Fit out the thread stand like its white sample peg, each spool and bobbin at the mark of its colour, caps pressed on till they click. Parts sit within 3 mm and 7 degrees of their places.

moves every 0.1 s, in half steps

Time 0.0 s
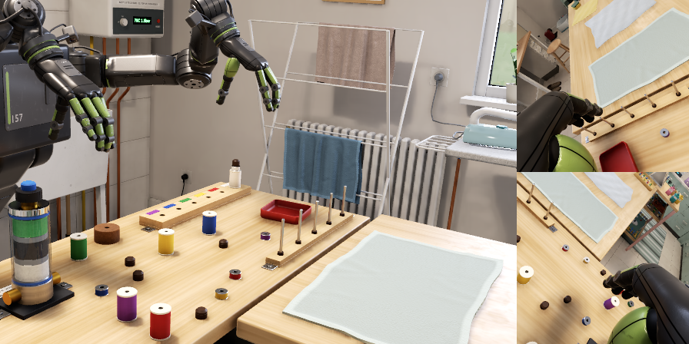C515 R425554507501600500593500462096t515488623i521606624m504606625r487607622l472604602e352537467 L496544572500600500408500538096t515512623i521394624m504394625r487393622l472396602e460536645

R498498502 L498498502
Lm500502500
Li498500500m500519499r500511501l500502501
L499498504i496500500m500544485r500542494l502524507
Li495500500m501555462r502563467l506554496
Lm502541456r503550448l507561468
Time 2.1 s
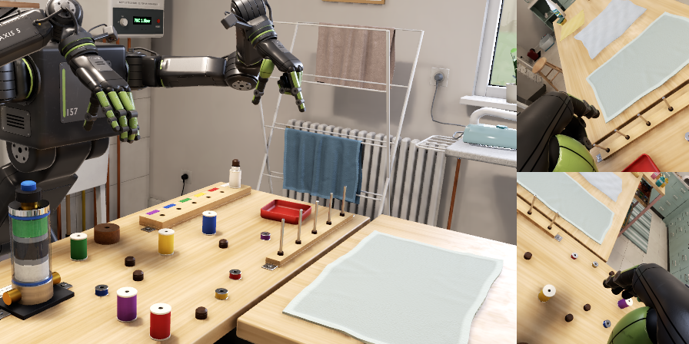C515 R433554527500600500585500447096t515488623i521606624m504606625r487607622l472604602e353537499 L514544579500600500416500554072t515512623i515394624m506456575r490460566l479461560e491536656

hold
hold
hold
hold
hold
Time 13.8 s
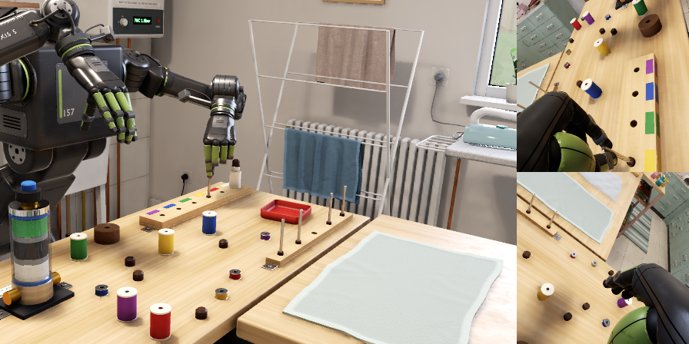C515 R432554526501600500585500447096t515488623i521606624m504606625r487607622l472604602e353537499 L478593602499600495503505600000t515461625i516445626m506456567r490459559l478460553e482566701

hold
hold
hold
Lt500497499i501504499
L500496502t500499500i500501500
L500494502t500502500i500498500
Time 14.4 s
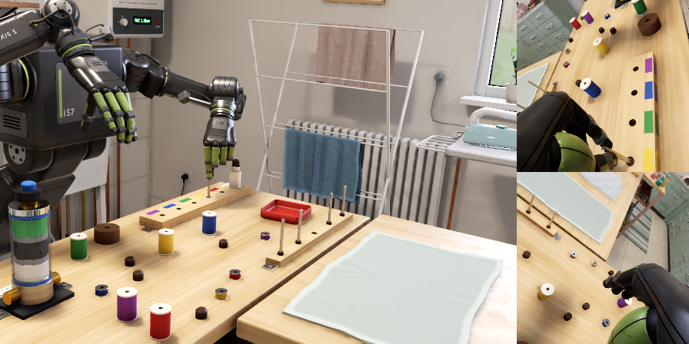C515 R432554526501600500585500447096t515488623i521606624m504606625r487607622l472604602e353537499 L478593602499600495503505600000t515462625i516444626m506456567r490459559l478460553e482567701

Lt500504500i499496500
Lt500509499i499491499m500500502r500500501l500500501
L498494502t500511499i499488499r500500504l500500502
L498482502t500508500i499492500m500500502
L500468500m500500502r500500504l500500502
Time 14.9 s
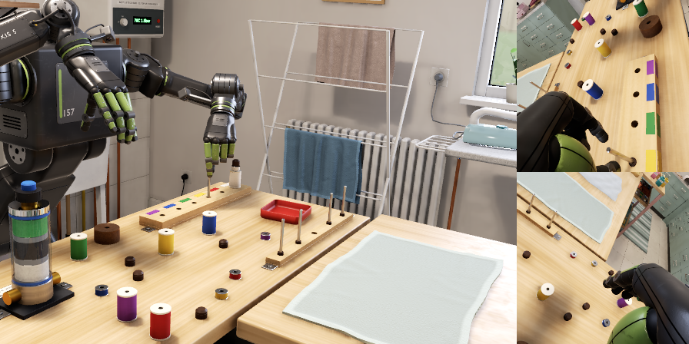C515 R432554526501600500585500447096t515488623i521606624m504606625r487607622l472604602e353537499 L478590602499600495502505600014t515473624i515433626m507456569r490459563l478460555e482566701

L506450499500494500500m500500502
L519434497500486500500m500500502r500500502l500500502
L544430492500480500500m500500502r500500502
L566434490502474500500m500500502l500500502
L581444488502472500500m500500502
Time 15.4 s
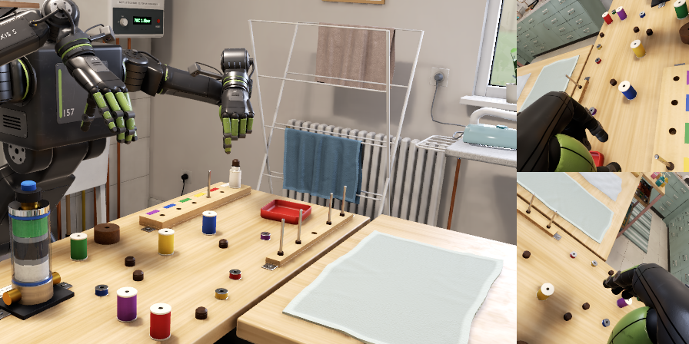C515 R432554526501600500585500447096t515488623i521606624m504606625r487607622l472604602e353537499 L489574600499600495485504599015t515474625i515432626m507456572r490459566l478460558e486560695

L587456485502474498500m500500502
L591464486500474498500m500500502l501501501
L593472486500472498500l501501501
L595480486502472498500
L597486484502472498500
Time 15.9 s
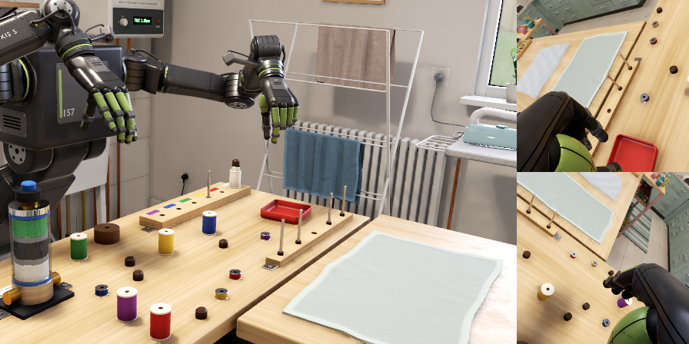C515 R432554526501600500585500447096t515488623i521606624m504606625r487607622l472604602e353537499 L512566596500600497463503593015t515474625i515432626m507457574r490459566l479461559e490554685

L597492484500472498500
L597500484500472498500e509480457
L597510484500472498500
L595520486500472498500
L589536485500474498500
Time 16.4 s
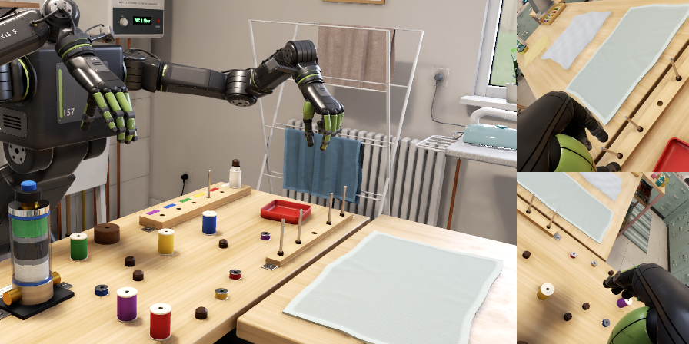C515 R432554526501600500585500447096t515488623i521606624m504606625r487607622l472604602e353537499 L541569591500600498438502579015t515474625i515432626m507457574r490459566l479461559e492550673

L583548486500474498500
L570562490502472498500
L556572492502472498500
L535572495500472498500
L518566499500474498500
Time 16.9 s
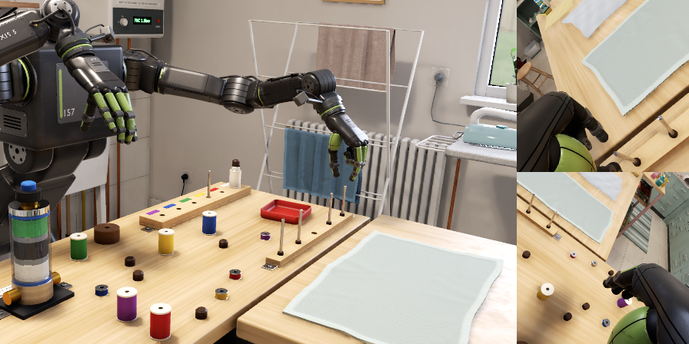C515 R432554526501600500585500447096t515488623i521606624m504606625r487607622l472604602e353537499 L557587588500600499420500560015t515474625i515432626m507457574r490459566l479461559e491554662

L508552501500478498500
L502536500500484498500
L498518500
hold
L498498502
hold
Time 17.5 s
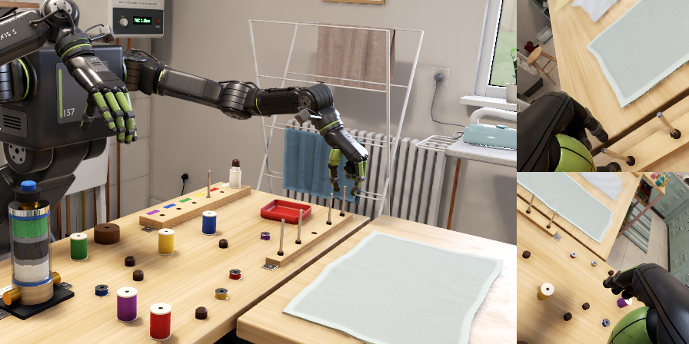C515 R432554526501600500585500447096t515488623i521606624m504606625r487607622l472604602e353537499 L558593588500600500415500553015t515474625i515432626m507457574r490459566l479461559e490558660

Lt500494500i501507500
L497500504
L497502504500498500500t500494500i501508500
Lt500495500i501507500
Lt500495500i501507500
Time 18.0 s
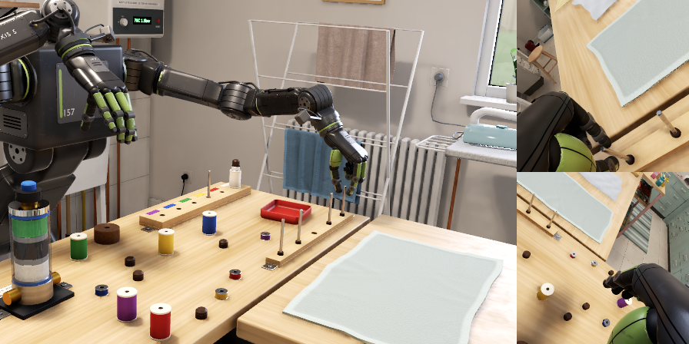C515 R432554526501600500585500447096t515488623i521606624m504606625r487607622l472604602e353537499 L558594588500600500415500552002t515466625i516442626m507457574r490459566l479461559e490558661

Lt500495500i501508499
Lt500495500
Lt500498499i500503499
Lt501494498i501506498m500500499r500500499l500500499
Lt501493497i501507497m500500497r500500497l500500497
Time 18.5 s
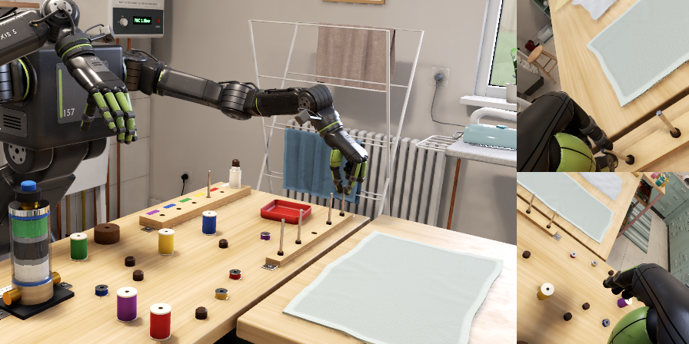C515 R432554526501600500585500447096t515488623i521606624m504606625r487607622l472604602e353537499 L558594588500600500415500552000t515464625i517446626m507456573r490460566l479461559e490558661

Li501507498
Lm500500497r500500497l501500497
Li501507498m500500497r500500497
L500494502m500500497r500500497l500499498
L500480502
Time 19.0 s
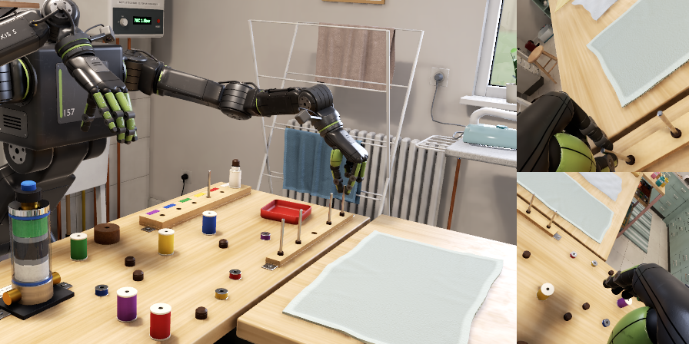C515 R432554526501600500585500447096t515488623i521606624m504606625r487607622l472604602e353537499 L558594588500600500415500552000t515463624i516447626m507456569r490460561l479460555e490558661

L498460502500502500500m500499498r500499498l500499499
L489440504500508500500e505470505
L478428509498514500500e507468519
L455430519498520498500
L431438528498526498500
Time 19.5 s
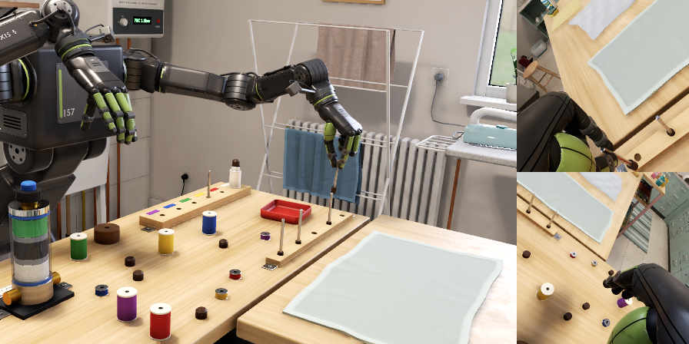C515 R432554526501600501585500447096t515488623i521606624m504606625r487607622l472604602e353537499 L551577591502600499422502562000t515463624i516447626m507455567r490459560l479459554e491552666

L414456533498528500500
L405474536498530502500
L401490538498530502500
L399498537498528500500
L400506535498528500500e483508570
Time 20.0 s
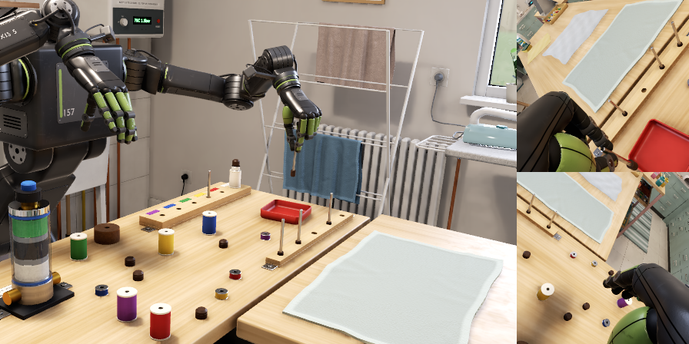C515 R432554526501600501585500447096t515488623i521606624m504606625r487607622l472604602e353537499 L528572599503600497439504579000t515463624i516447626m507455567r490459560l479459554e489555686

L400512535498530502500
L399516537498530502500
L400520535498528502500
L404522534498528500500
L408524533498530500500
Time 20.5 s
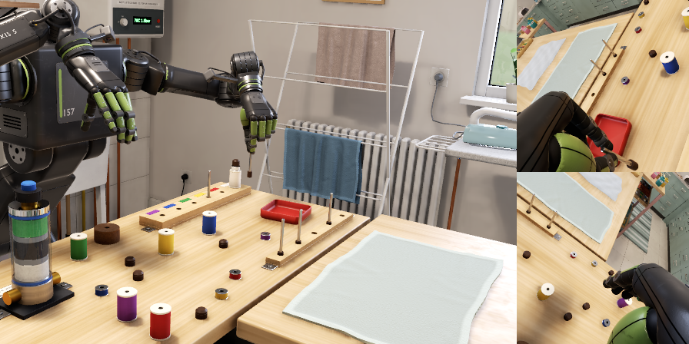C515 R432554526501600500585500447096t515488623i521606624m504606625r487607622l472604602e353537499 L499578610503600494465507593000t515463624i516447626m507455567r490459560l479459554e483557704

L419522530498530502500t499494499
L432522524500528502500
L451520517500522500500
L466516513498516500500
L481508507
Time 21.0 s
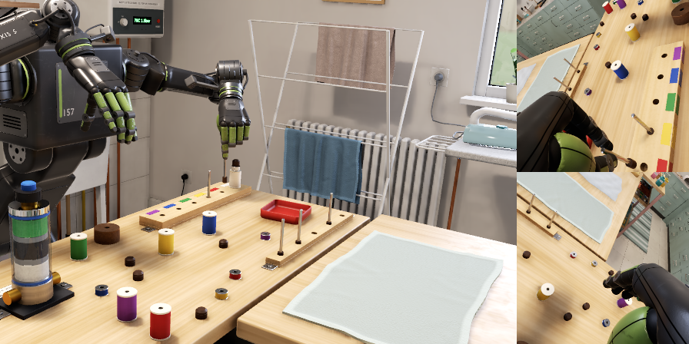C515 R432554526501600500585500447096t515488623i521606624m504606625r487607622l472604602e353537499 L485584615502600493485508599000t514464625i516447626m507455567r490459560l479459554e477558714

hold
hold
hold
L496508499503500505500
L494518501505502507500
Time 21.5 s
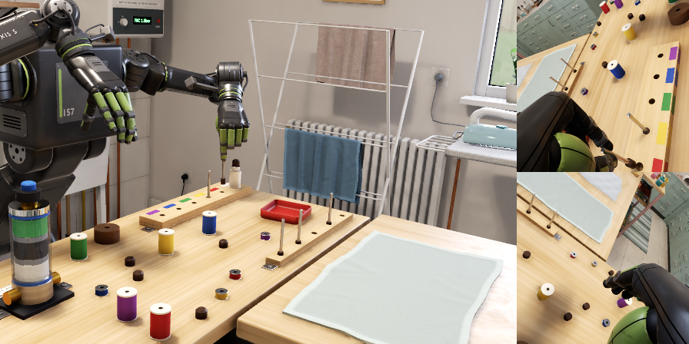C515 R432554526501600500585500447096t515488623i521606624m504606625r487607622l472604602e353537499 L485585615500600494485506599000t514464625i516447626m507455567r490459560l479459554e477558714

L496520501
L498514502502500500500
L498506502t501494498
hold
hold
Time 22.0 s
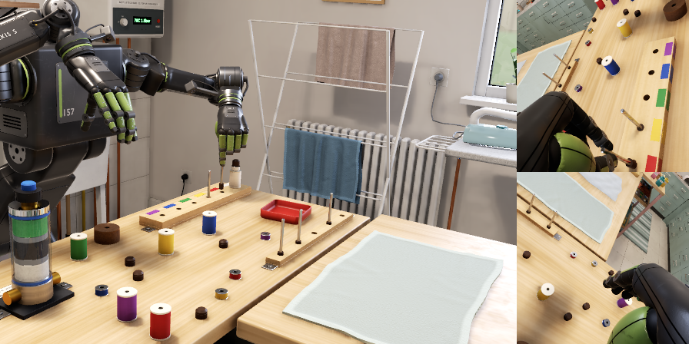C515 R432554526501600500585500447096t515488623i521606624m504606625r487607622l472604602e353537499 L484588615499600495485504599000t515463624i516447626m507455567r490459560l479459554e477559714

L500500500
L500502498
L500504498
L500504498
L500504500
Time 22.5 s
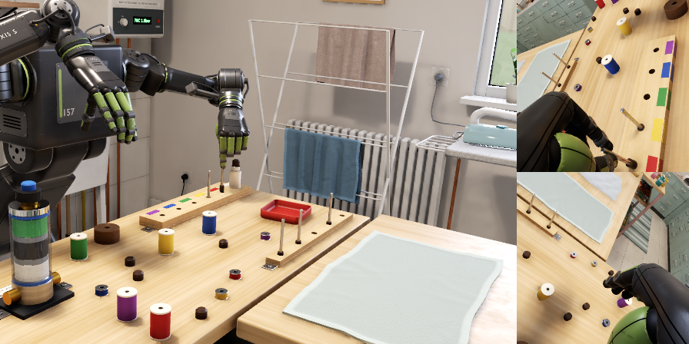C515 R432554526501600500585500447096t515488623i521606624m504606625r487607622l472604602e353537499 L485589614499600496485504599000t515464624i516447626m507455567r490459560l479459554e477560713

L500504500
L502504500
L500504500
L498504500
L496506499
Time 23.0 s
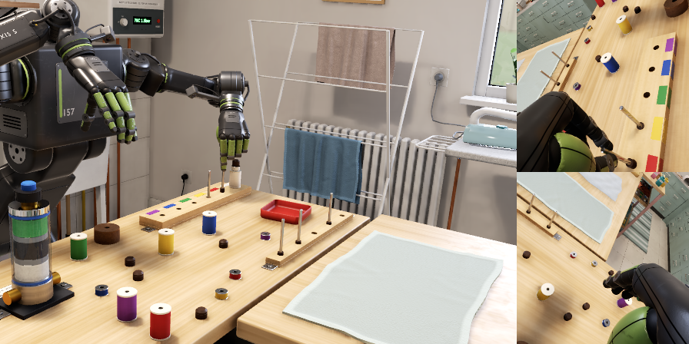C515 R432554526501600500585500447096t515488623i521606624m504606625r487607622l472604602e353537499 L485591614499600495485504599000t515464624i516447626m507455567r490459560l479459554e477560713

L498508502
L498510502
L498510502
hold
L498500502
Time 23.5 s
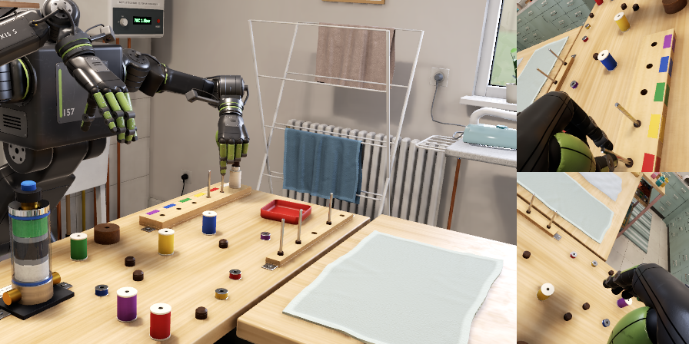C515 R432554526501600500585500447096t515488623i521606624m504606625r487607622l472604602e353537499 L485594614499600495485504599000t515464624i516447626m507455567r490459560l479459554e477561714

hold
hold
L498496502t501497499i501503499
Lt501500500i500501500
L500494500t500502500i500498500
Lt499504500i499496500
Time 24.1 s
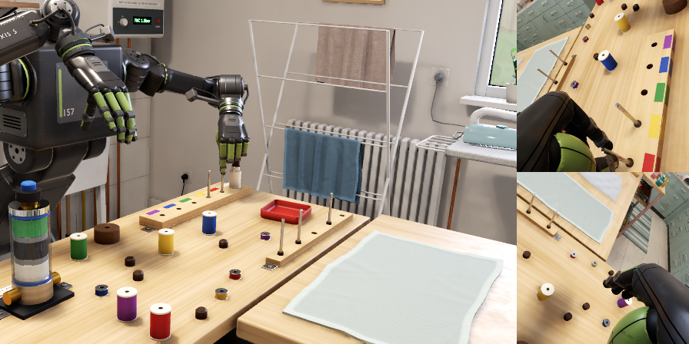C515 R432554526501600500585500447096t515488623i521606624m504606625r487607622l472604602e353537499 L485593614499600495485504599000t515465625i516446626m507455567r490459560l479459554e477561714

Lt499510500i498487499m500500502r500500502l500500501
L498494502t500513499i498479498m500501504r500501503l500502503
L498482502t500506500i499488498m500501505r500502503l500501504
L498468502500498500500i500496500r500501503l500501504
L502448498500494500500t500498500m499500502l500500502
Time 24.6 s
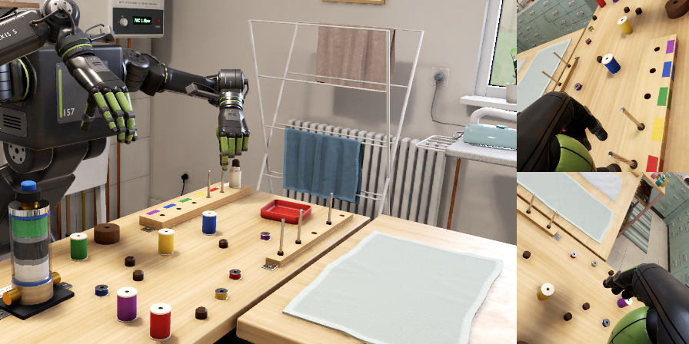C515 R432554526501600500585500447096t515488623i521606624m504606625r487607622l472604602e353537499 L485588614499600495484504599017t515475625i515431626m507457572r491460564l478461558e477560713

L509430493500492500500i500502500m499500502r500500502l500500502
L525420484500488500500m500500502e528474464
L543420472502482498500r500499502e534478449
L556430462502482498500e537482433
L567442456502482500500
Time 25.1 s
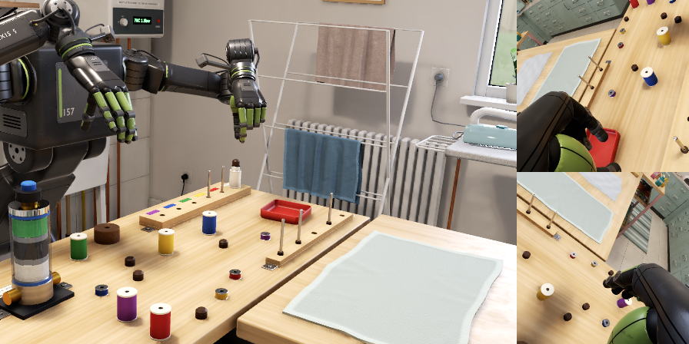C515 R432554526501600500585500447096t515488623i521606624m504606625r487607622l472604602e353537499 L496569607500600496471504596015t515474624i515432625m507457574r491460566l478461560e485555702

L574456453502482500500
L577464449500482498500
L579476447500482498500
L583488446500480498500
L583500446500482498500
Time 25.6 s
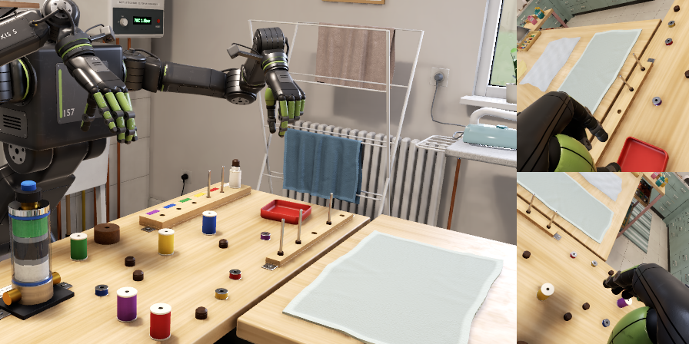C515 R432554526501600500585500447096t515488623i521606624m504606625r487607622l472604602e353537499 L518562592499600497454502589015t515474624i515432625m507457574r491459566l478461560e491550682

L583508446500482498500
L581520448500482498500
L578532451500482498500e500494435
L574546455501480496500e497496439
L567558458501480496500
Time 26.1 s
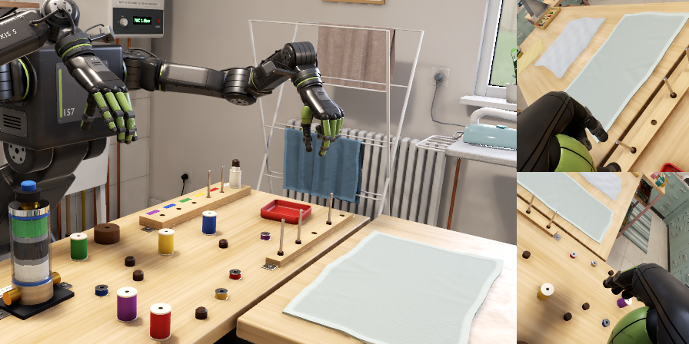C515 R432554526501600500585500447096t515488623i521606624m504606625r487607622l472604602e353537499 L539570578500600499440501580015t515474624i515432625m507457574r491459566l478461560e491548663

L556572466500482498500
L542580476500482498500
L528576486500482498500
L515568492500482498500
L506554499498486498500
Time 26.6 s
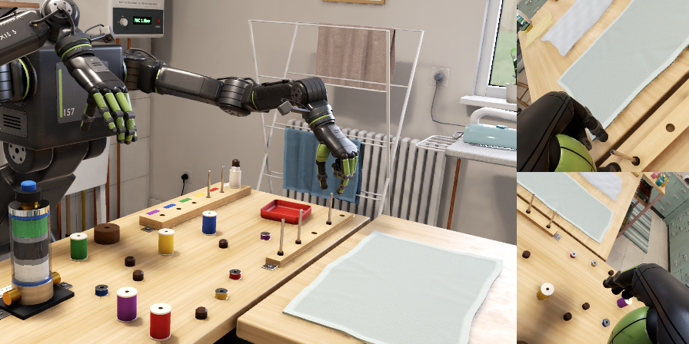C515 R432554526501600500585500447096t515488623i521606624m504606625r487607622l472604602e353537499 L548590572500600500427500569015t515474624i515432625m507457574r491459566l478461560e489554652

L502538500498490498500
L502518502500494498500
L498504502
hold
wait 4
L499498504
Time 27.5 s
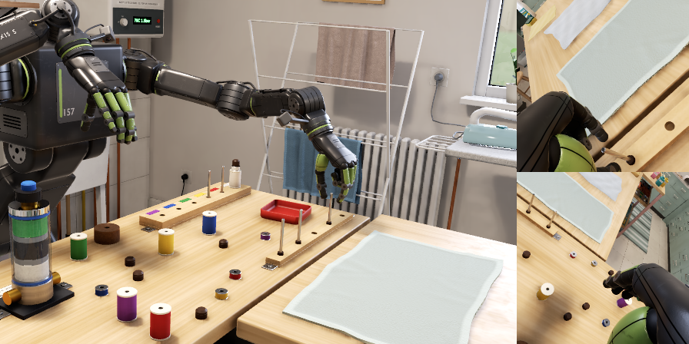C515 R432554526501600500585500447096t515488623i521606624m504606625r487607622l472604602e353537499 L548594572501600500425501566015t515474624i515432625m507457574r491459566l478461560e488557652

hold
hold
hold
Lt500496500i500504500
L498500502
Lt500496500i500504500
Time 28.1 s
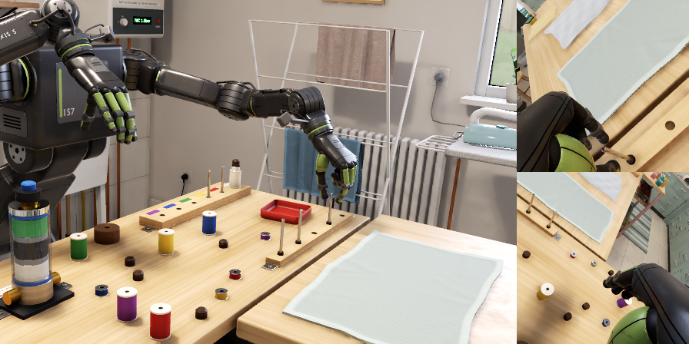C515 R432554526501600500585500447096t515488623i521606624m504606625r487607622l472604602e353537499 L548594573501600500425501566010t515471624i515435625m507457574r491459566l478461560e488557652

Lt500496500i500505500
Lt500496500
Lt500496500i500505500
Lt500496500i501505500
Lt500496500i501505500
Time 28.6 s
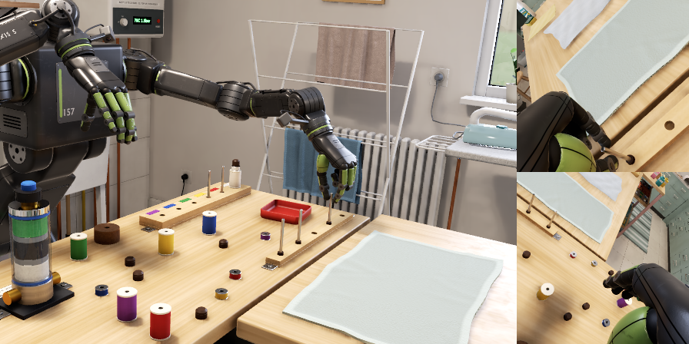C515 R432554526501600500585500447096t515488623i521606624m504606625r487607622l472604602e353537499 L548594572501600500425501566001t515465624i516442626m507457574r491459566l478461560e488557652

Lt500496500i501505500
Lt500496500i500505500
Lt500496500
Lt500497499i500504498r499500499l501500499
Lt501495498i501506497m500500497r499500497l501500497
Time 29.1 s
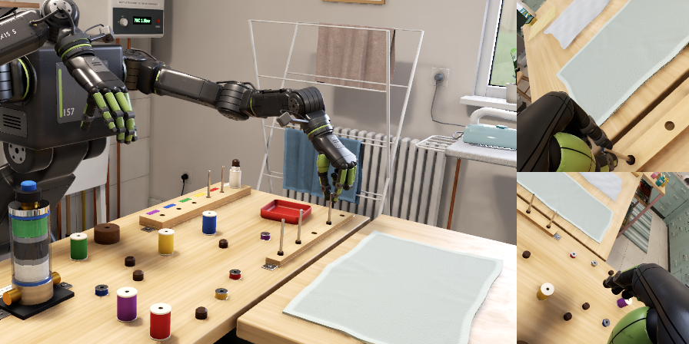C515 R432554526501600500585500447096t515488623i521606624m504606625r487607622l472604602e353537499 L548594572501600500425501566000t515463625i516446626m507457574r490459566l479461559e488557652

hold
Lt501492498i501507498m500500497r500500497
Lm500500497r500500497l500500498
Lm500500497l500500498
Lm500500497r500500497l500500498
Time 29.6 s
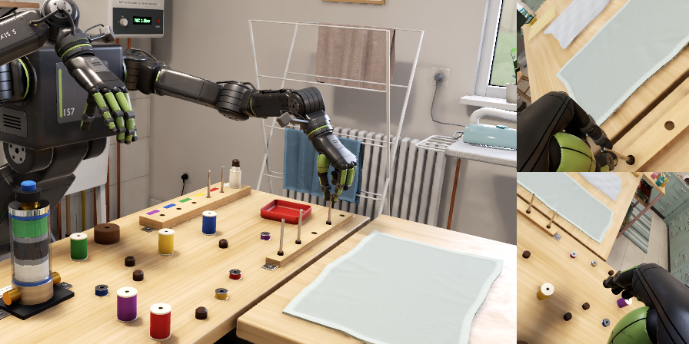C515 R432554526501600500585500447096t515488623i521606624m504606625r487607622l472604602e353537499 L548594572501600500425501566000t515462625i516446626m507456568r490460561l479461555e488557652

hold
Lm500499498r500499498l500499498
hold
L499494504
L499480504
L497460504500502500500
L489438504500508500500
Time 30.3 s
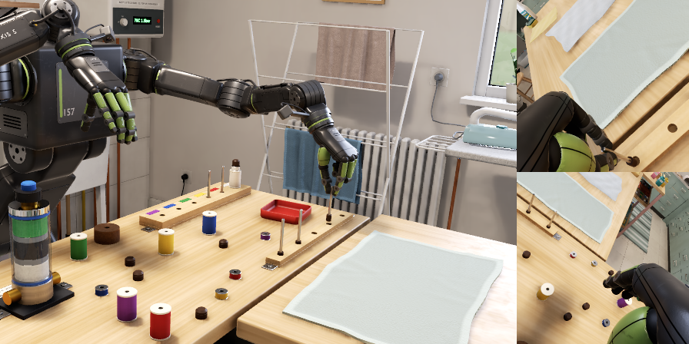C515 R432554526501600501585500447096t515488623i521606624m504606625r487607622l472604602e353537499 L548590573501600500425501567000t515462625i516446626m507455566r490459559l478460553e489555652

L477426507498514500500
L450428513498520500500e509480536
L424440521498526500500e510490552
L405458524498530500500e507502558
L397476525498530502500
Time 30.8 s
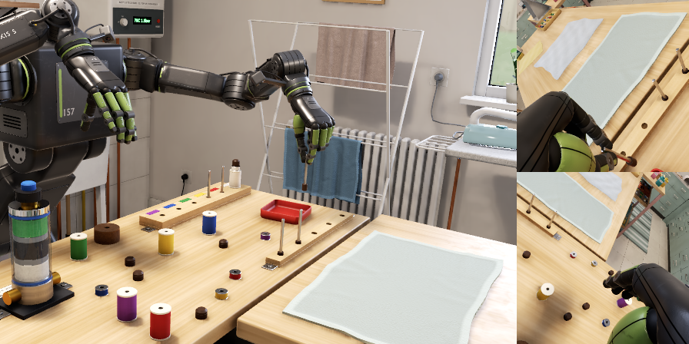C515 R432554526501600501585500447096t515488623i521606624m504606625r487607622l472604602e353537499 L530573577502600498443503582000t515462625i516446626m507455566r490459559l478460553e491551663

L395492525498528502500
L393500524498528502500
L393506524498530502500
L393512524500530500500
L393516524500528500500
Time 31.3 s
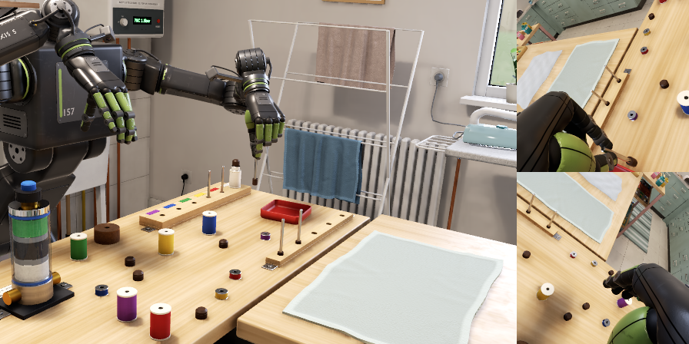C515 R432554526501600501585500447096t515488623i521606624m504606625r487607622l472604602e353537499 L502574583502600496466505594000t515462625i516446626m507455566r490459559l478460553e490557677

L395518525498528502500e493516533
L397522525498530502500e493514533
L399524523498530502500
L412524521498528502500
L429522517498528502500
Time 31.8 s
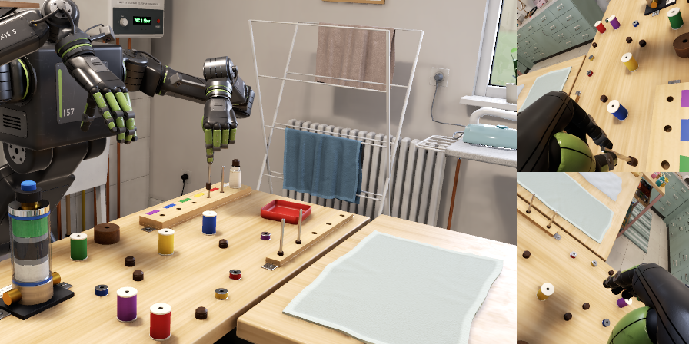C515 R432554526501600501585500447096t515488623i521606624m504606625r487607622l472604602e353537499 L478580588501600493490507599000t515462625i516446626m507455566r490459559l478460553e488562685

L448520512498522500500
L464516509498516500500
L481508505
L493500503500504502500
L498498502
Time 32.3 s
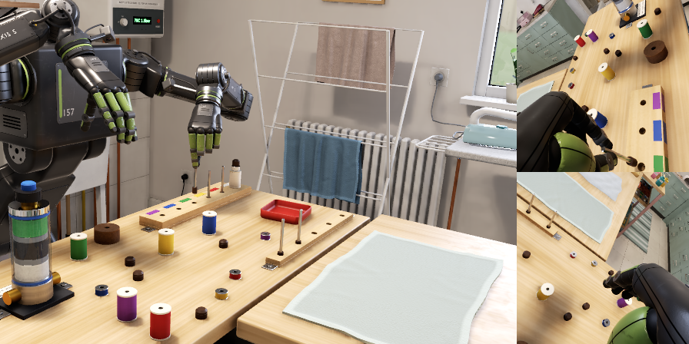C515 R432554526501600500585500447096t515488623i521606624m504606625r487607622l472604602e353537499 L470584590500600492503508600000t515462625i516446626m507455566r490459559l478460553e487564687

hold
hold
hold
L498510502504500499500
L495520503508500499500
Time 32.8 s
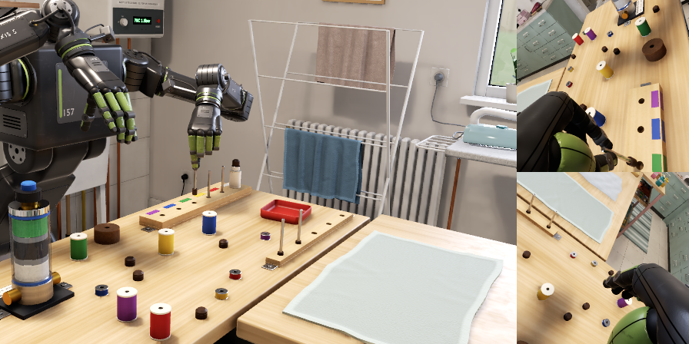C515 R432554526501600500585500447096t515488623i521606624m504606625r487607622l472604602e353537499 L470585590500600494503506600000t515462625i516446626m507455566r490459559l478460553e487564686

L496520501
L498514502
hold
hold
hold
L500500502
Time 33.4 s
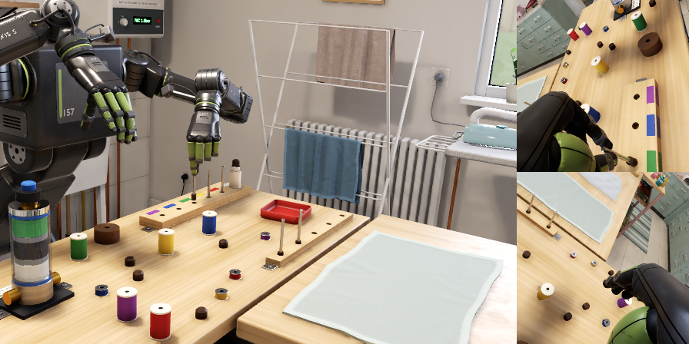C515 R432554526501600500585500447096t515488623i521606624m504606625r487607622l472604602e353537499 L469588590500600496503504600000t515462625i516446626m507455566r490459559l478460553e487566686

L500504500t499493498r500499500
L500506498
L500504498
L502504500
L502504500
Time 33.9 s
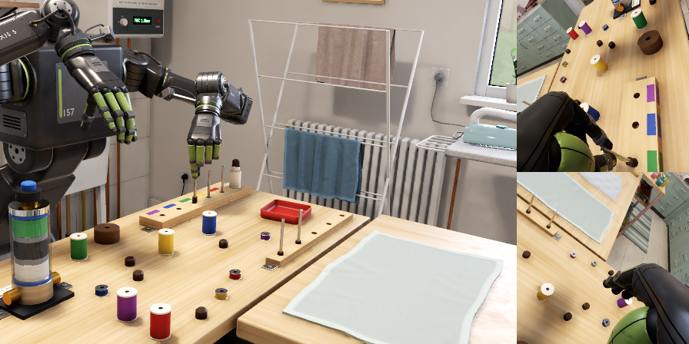C515 R432554526501600500585500447096t515488623i521606624m504606625r487607622l472604602e353537499 L470590590500600496503504600000t514462624i516446626m507455566r490458559l478460553e487566686

L500504500
L500504502
L500506502t502493498
L497508504
L497510504
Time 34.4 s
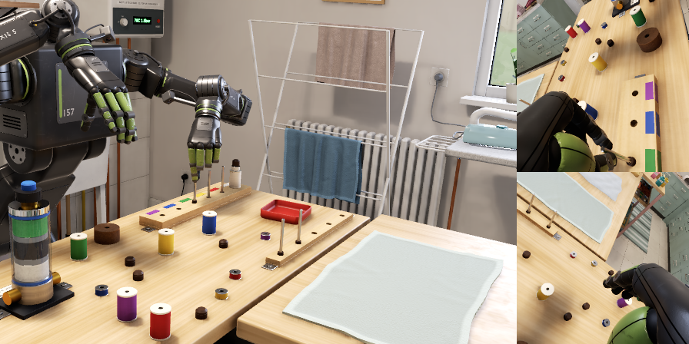C515 R432554526501600500585500447096t515488623i521606624m504606625r487607622l472604602e353537499 L470592590500600496503504600000t514462625i516446626m507455566r490458559l478460553e487567686

L498510502
L498506502
hold
L500498502
L500498502
hold
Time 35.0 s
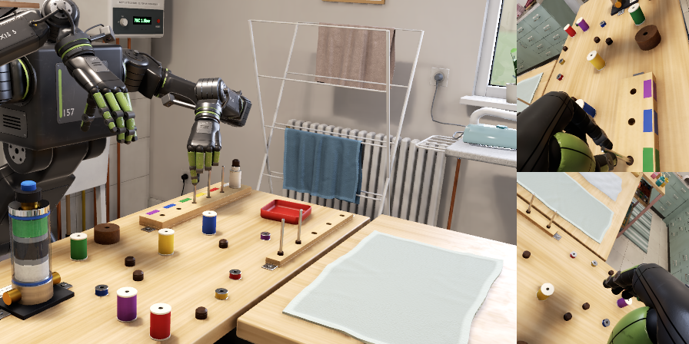C515 R432554526501600500585500447096t515488623i521606624m504606625r487607622l472604602e353537499 L470594590500600496503504600000t515462625i516446626m507455566r490458559l478460553e486568686

Lt501497499i501504499
L500496502t499500500i500501500
Lt500502500i500498500
L500496502t500504500i499496500
L498496502t501510499i499489499m500500502r500500502l500500502
Lt501510499i499488499m500502504l500500503
